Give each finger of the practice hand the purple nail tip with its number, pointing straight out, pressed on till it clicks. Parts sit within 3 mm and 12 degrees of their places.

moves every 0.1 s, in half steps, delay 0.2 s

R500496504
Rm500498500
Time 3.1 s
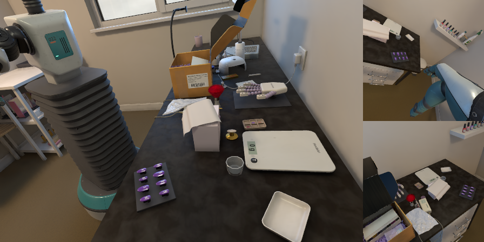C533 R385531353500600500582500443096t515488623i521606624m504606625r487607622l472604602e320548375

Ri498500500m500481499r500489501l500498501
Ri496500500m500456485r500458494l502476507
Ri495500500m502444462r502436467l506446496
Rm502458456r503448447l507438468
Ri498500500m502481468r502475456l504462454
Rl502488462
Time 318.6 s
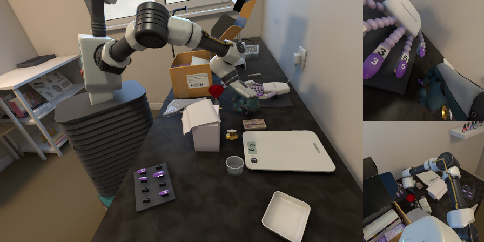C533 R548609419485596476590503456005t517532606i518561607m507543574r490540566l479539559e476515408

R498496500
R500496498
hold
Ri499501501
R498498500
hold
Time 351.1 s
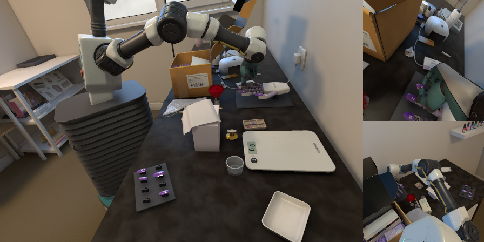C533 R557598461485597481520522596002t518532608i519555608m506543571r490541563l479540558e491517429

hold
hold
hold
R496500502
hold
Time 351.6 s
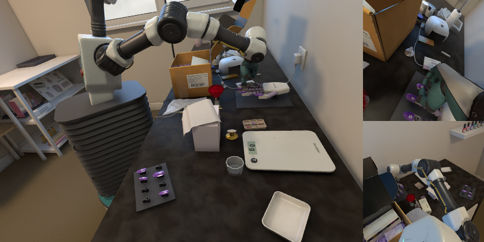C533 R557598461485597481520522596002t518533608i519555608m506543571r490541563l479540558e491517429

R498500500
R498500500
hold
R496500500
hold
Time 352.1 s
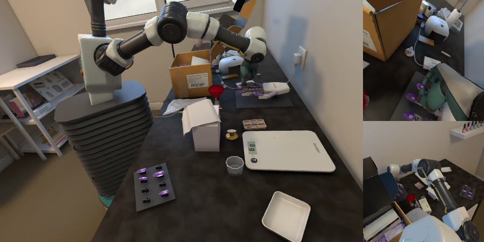C533 R557598460485597481520522596002t518533607i519555607m506543571r490541563l479540558e491517428

hold
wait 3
R498500502
R498498502
R498498504
R498496504t500503498r500500501
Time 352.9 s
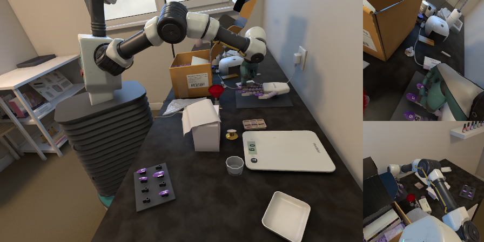C533 R557598460485597481520522596001t518533607i519555607m506543571r490541563l479540558e491517428

Rm500500501
R498496504
hold
Rt500502499
hold
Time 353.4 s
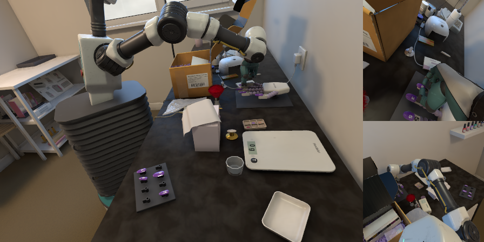C533 R557598461485597481520522596001t518533607i519555608m506543572r490541564l479540558e491517429

hold
hold
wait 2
R497498506
hold
hold
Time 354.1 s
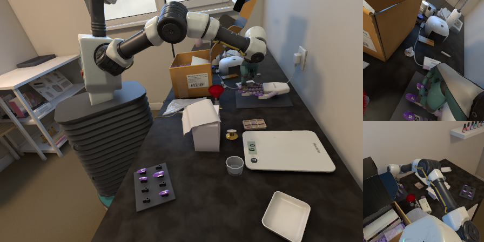C533 R557598461485597481520522596002t518533607i519555608m506543572r490541564l479540558e491517429

hold
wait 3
R498496504
hold
R496494504
hold
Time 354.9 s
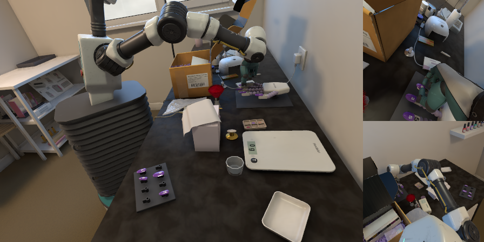C533 R557598461485597481520522596002t518533608i519555608m506543572r490541564l479540558e491517429

hold
hold
hold
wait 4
R498496502
R498498500
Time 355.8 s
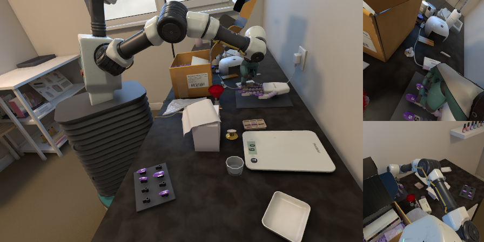C533 R557598461485597481520522596002t518533608i519555608m506543572r490541564l479540558e491517429

hold
hold
hold
hold
hold
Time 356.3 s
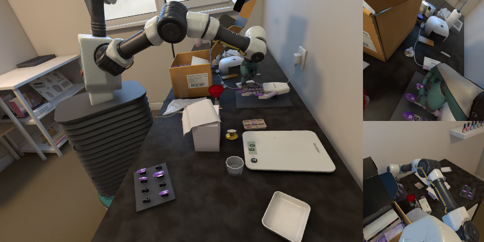C533 R557598461485597481520522596002t518533607i519555608m506543572r490541564l479540558e491517429

R496498500
hold
hold
R498500500
hold
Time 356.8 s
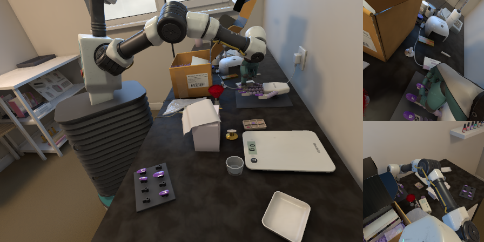C533 R557598461485597481520522596002t518533607i519555608m506543572r490541564l479540558e490517428

hold
R496498500
hold
hold
hold
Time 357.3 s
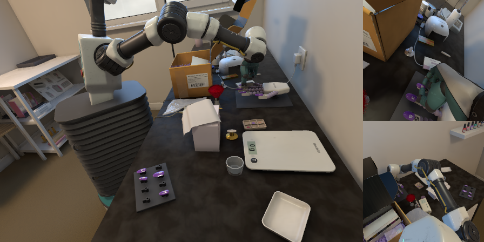C533 R557598460485597481520522596001t518533607i519555608m506543572r490541564l479540558e491517428

R496500500
hold
hold
hold
hold
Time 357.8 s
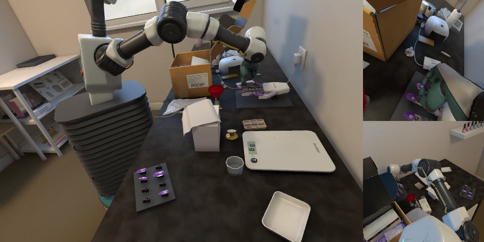C533 R557598460485597481520522596001t518533607i519555608m506543572r490541564l479540558e490517428

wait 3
R498502498
hold
R496504500
Rt499503499i500500501
hold
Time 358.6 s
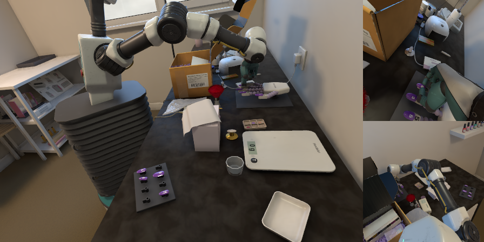C533 R557598460485597481520522596001t518533607i519555607m506543572r490541564l479540558e491517428

hold
R498500500
hold
hold
hold
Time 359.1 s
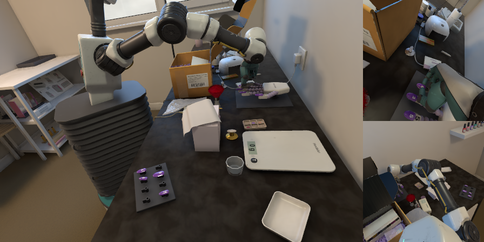C533 R557599460485597481520522596001t518533607i519556608m506543572r490541564l479540558e491518428

hold
R498498504
hold
R498496504t500502499
Ri500500499
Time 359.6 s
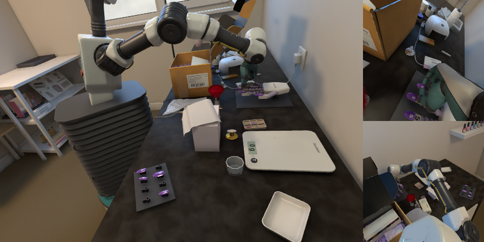C533 R557599460485597481520522596002t518533607i519555608m506543572r490541564l479540558e491518428

hold
hold
hold
hold
R498496504
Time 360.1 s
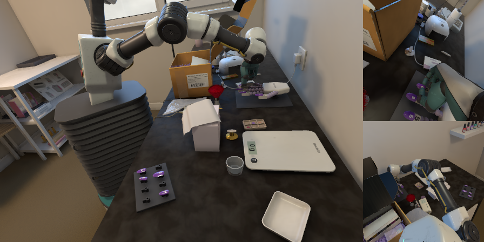C533 R557599460485597481520522596002t518533608i519556607m506543572r490541564l479540558e491518428

hold
hold
hold
hold
hold
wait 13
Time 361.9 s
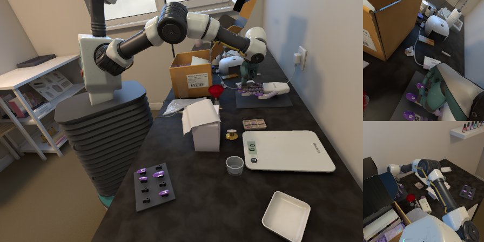C533 R557598460485597481520522596002t518533608i519556607m506543572r490541564l479540558e491518429

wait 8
R496498504
R497496506
hold
R498498504
Rt499503498
hold
R496496500
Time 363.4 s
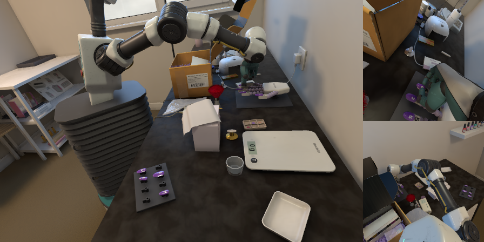C533 R557598461485597481520522596002t518532608i519556607m506543572r490541564l479540558e491517429

hold
R498496502
hold
hold
hold
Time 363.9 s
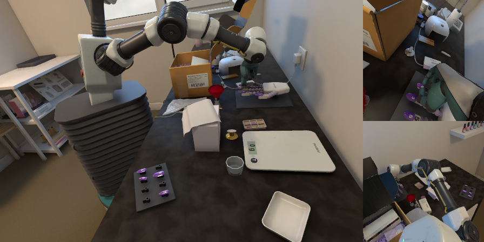C533 R557598460485597481520522596002t518533607i519556607m506543572r490541564l479540558e491517429

R498496504
R499496506
hold
hold
hold
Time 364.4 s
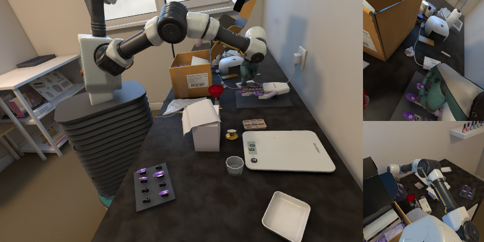C533 R557598461485597481520522596002t518533607i519556607m506543572r490541564l479540558e491517429

hold
R499496506
hold
hold
hold
hold
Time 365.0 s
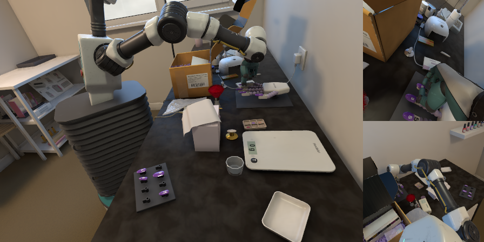C533 R557598461485597481520522596002t518533607i519556607m506543572r490541564l479540558e491517429

hold
hold
Rt500503501i500497501m500500502r500499502l500499502
Rt500504500i500496500
Rt500504500i500501500r500500502
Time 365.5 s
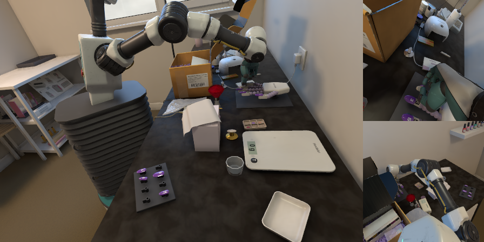C533 R557598461485597481520522596000t517535606i519556607m506543572r490541564l479540558e491517429

Rt500504500i500502500
Rt500504500
Rt500504500
Rt500499500i500499500r500500499
Rt500499500i500498500m500500499l501500499
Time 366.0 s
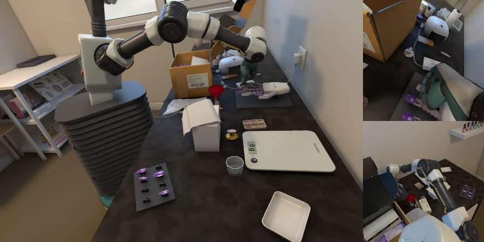C533 R557598461485597481520522596000t517541606i519555608m506543574r490540566l478539560e491517429

hold
Rt500497500i500501500
Rt500494500i499505499m500500501l500500501
Rt500493500i499507500r500500501
Ri499505500
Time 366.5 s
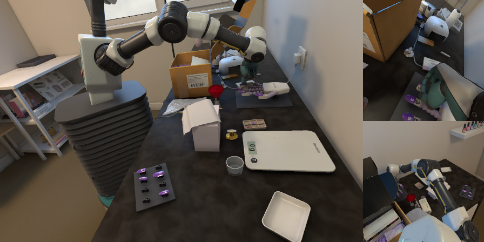C533 R557598461485597481520522596000t517539607i519555608m507543573r490540565l479539559e491517429

hold
hold
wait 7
R492496501507500489500
R488496499516502480500
R484494498521504474500
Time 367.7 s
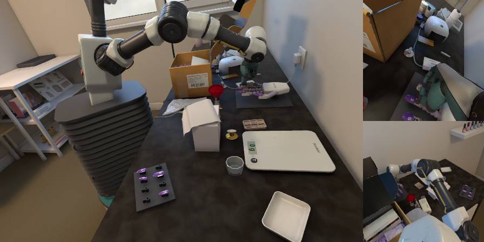C533 R557598461485597481520522596004t517533606i518561608m507543574r490540566l479539560e491517429

R486494500519504476500
R490496501514502482500
R492496503507500489500
R494496503504500496500
hold
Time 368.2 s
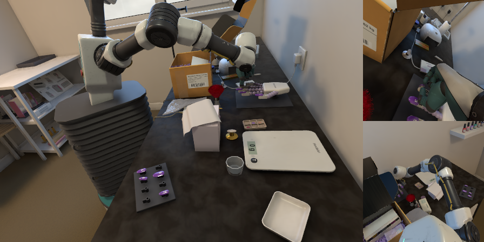C533 R556598462503600496525503597004t517533606i518561608m507543574r490540566l479539560e483517414

hold
R498496498
hold
hold
hold
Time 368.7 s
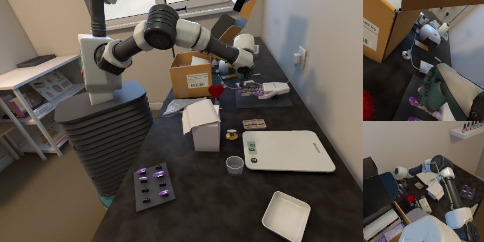C533 R556598462505600497525502597004t517533606i518561608m507543574r490540566l479539560e482517413

R496498502t500505500i501495500
hold
R496498500i500495500
Ri500495500
Rt500497499i500499499
Rt501499498i501498498m500500498r500500498l500500498
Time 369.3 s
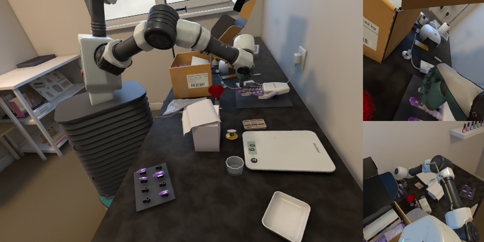C533 R556598462504600497525502597000t517537607i518556609m507543574r490540566l479539560e482518413

Rm500500497r500500497
Rt500502499i500498499m500500497l501500497
Ri500498500m500500497r500500497
Rt500501500m500500497l500501498
Rr500501498
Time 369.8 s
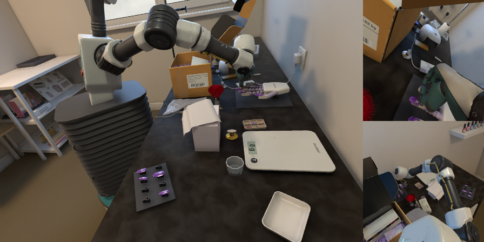C533 R556598462504600497525502597000t518537605i519554607m507543571r490540563l479539557e482518413

Rl500501499
Rt500501500i500498499
Rl500500499
R498494502
R498494504
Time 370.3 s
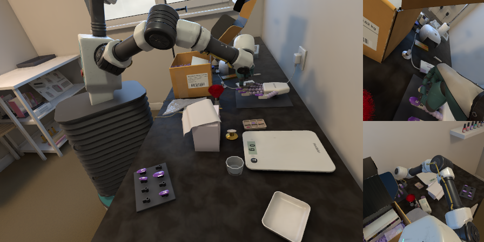C533 R556598462504600497525502597000t518536606i519554607m507543569r490541561l479540555e482518413

R496492504t500502500
R496492502
hold
hold
Ri500498500
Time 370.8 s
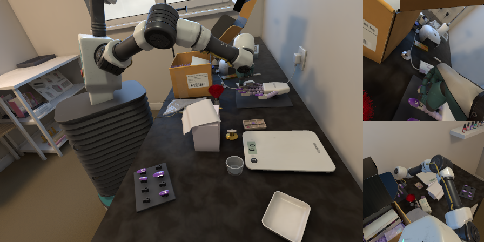C533 R556597462504600497525502597000t518538606i519553607m507543568r490541561l478540555e482517414

hold
hold
Rt500502499
hold
hold
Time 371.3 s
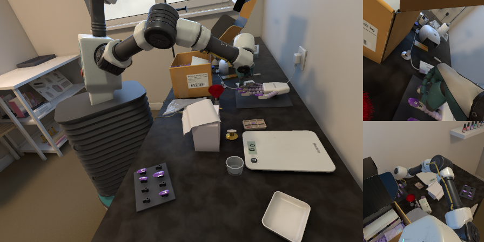C533 R556597462504600497525502597000t518538606i519552607m507543568r490541561l478540555e482517414

hold
hold
R498496498
hold
hold
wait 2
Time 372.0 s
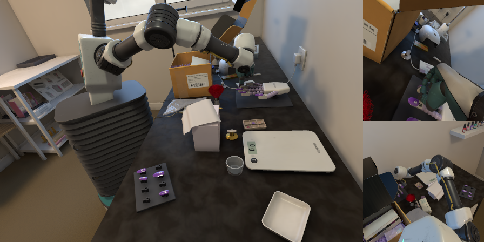C533 R556597462504600497525502597000t518538606i519553608m507543568r490541561l478540555e482517414

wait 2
Rt500501500
Rt501500500i500499500
Rt500498500i500502500
Rt500495500i499505500
Rt500493501i499509500m500500502r500500501l500500501
Rt500497500i499507500r500500502l500500502
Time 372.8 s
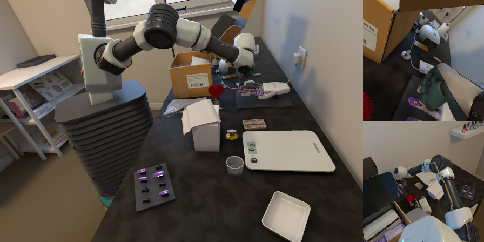C533 R556597462504600497525502597000t518537606i519553608m507543568r490541561l478540555e482517414

Rt500499500m500500504r500499503
Rm500500502r500499503l500500502
Rm500500502
Rm499500502r500500502l500500502
Rt500500501
Rl501499502
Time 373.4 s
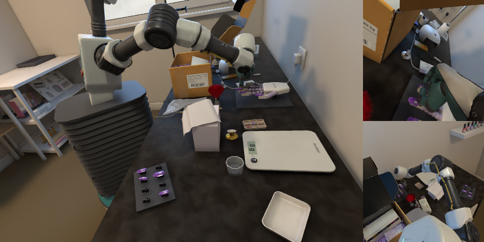C533 R556597462504600497525502597004t518533606i518562608m506543573r490540566l478540559e482517414

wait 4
R494496501504486496500
R492498501505472491500
R492498501507466489500
R492498503507466489500
R494498503505476493500
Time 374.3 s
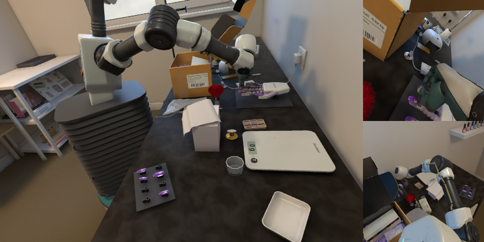C533 R555598462509600501510498600004t518533607i518562608m506543574r491540566l479539560e483518414

R496498502504486496500
R496498500502494498500
hold
R496496500
hold
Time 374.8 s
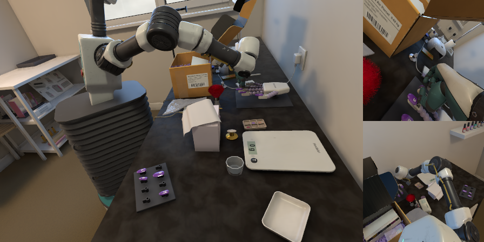C533 R555598463512599506497495600004t518533607i518562608m506543574r491540566l479539560e484519415

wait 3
Rt500501500i500499500
Rt500504500i501495500
R496496500
Ri501495500
Rt500502500i500495500
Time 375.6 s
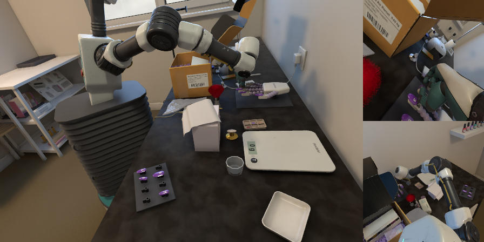C533 R555598463512599506497495600001t518535607i518559608m506543574r491540566l479539560e484519415

Ri500495500
Rt500502500i500495500
Rt500502500
Rt499504500
Rt499505499m500501501
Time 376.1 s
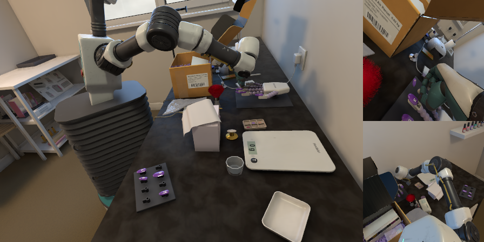C533 R555598463512599506497495600000t518538607i519553608m506543573r491540566l479539560e484519414

Rt500502498i501497498m500501500r500500499l500500499
Rt501502498i501496498m500501498r500500497l500500498
Rm500500497l500500497
Rm500500497r500500497
Rm500500497l500501498
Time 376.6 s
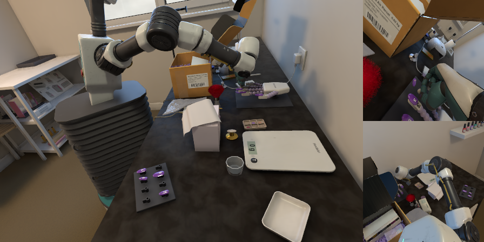C533 R555598463512599506497495600000t517540606i519551608m506544572r491540564l479539558e484519414

Rr499501498l500501498
hold
Rm500500499
Rt500502499
Ri500498499
R496498502t500501499
R491498511495502494500t500499499i500502499m500500501r500500501l501500501
R486496520493504491500t500495500i499507500m500499503r500500502l500500502
R485494524493506487500t500493501i499510500m500499504r500501503
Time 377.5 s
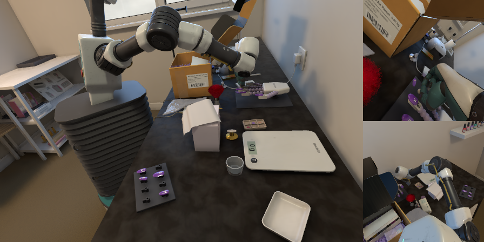C533 R555598464513599505497496600000t517539606i519551608m506544568r490541561l478540555e484519414

R486496524493506487500t500494500i499509500m500499504r500500502l500500502
R488502521493504487500i499505500m500500502r500500502l500500502
R490508519493504487500t500499500m500501502
R492514517493504487500r500500502
R493518513493506489500r500499501l501499501
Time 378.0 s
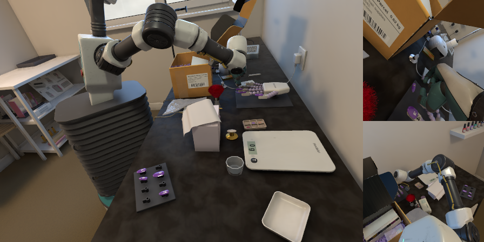C533 R553599469525597497502503600005t517533606i518562608m506543573r490541565l478540559e481516412

R494524505493508493500r500499501
R498528498495512494500
R500524496498510496500
R500514496500506498500
R498504498
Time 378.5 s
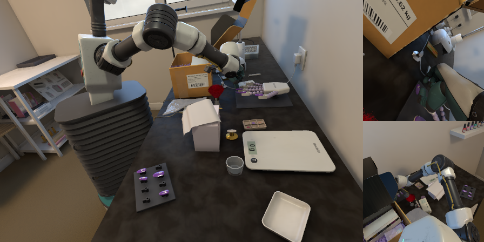C533 R553606470530595490509507599006t517532607i518562608m506543574r490540566l479539560e482518412

R496498500500502500500
hold
hold
hold
hold
